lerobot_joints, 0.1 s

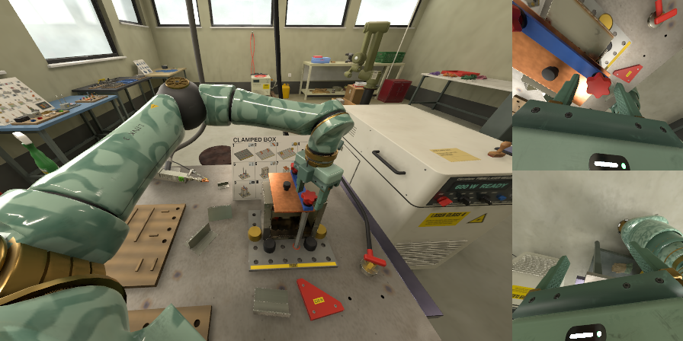R joints 48 119 -53 129 -101 83 -74, 267 -480 252, -1 0 -100, -91 42 1, 110. L joints 114 26 -105 92 -106 98 6, 508 108 270, 0 0 -100, -47 -88 0, 64. Torso joints 312. Base. Head 33 37. Camera 149 48 612, 67 44 -60, 55 -84 0
{"right_j1.pos": 48.3, "right_j2.pos": 119.4, "right_j3.pos": -52.8, "right_j4.pos": 129.2, "right_j5.pos": -101.3, "right_j6.pos": 83.4, "right_j7.pos": -73.9, "right_grip.pos": 100, "left_j1.pos": 114.0, "left_j2.pos": 25.7, "left_j3.pos": -105.1, "left_j4.pos": 92.3, "left_j5.pos": -106.0, "left_j6.pos": 98.0, "left_j7.pos": 5.6, "left_grip.pos": 58, "t1.pos": 311.7, "forward.pos": 0.0, "left.pos": 0.0, "turn_left.pos": 0.0, "pan.pos": 33.2, "tilt.pos": 37.0}

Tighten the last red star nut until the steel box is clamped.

{"right_j1.pos": 48.3, "right_j2.pos": 119.4, "right_j3.pos": -52.8, "right_j4.pos": 129.2, "right_j5.pos": -101.3, "right_j6.pos": 83.4, "right_j7.pos": -74.0, "right_grip.pos": 100, "left_j1.pos": 114.0, "left_j2.pos": 25.6, "left_j3.pos": -105.1, "left_j4.pos": 92.2, "left_j5.pos": -106.0, "left_j6.pos": 98.0, "left_j7.pos": 5.3, "left_grip.pos": 58, "t1.pos": 311.7, "forward.pos": 0.0, "left.pos": 0.0, "turn_left.pos": 0.0, "pan.pos": 33.2, "tilt.pos": 37.0}
